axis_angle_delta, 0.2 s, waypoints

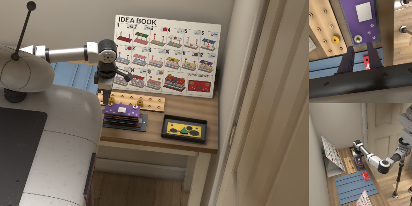R 656 -159 99, 0 0 -100, -100 1 0, 28. Base. Camera -738 -356 1434, 72 1 -69, 8 -99 7

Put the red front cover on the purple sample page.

position: -0.6 4.4 -0.4; gripper: 6.8
base: 0.0 0.0 0.0
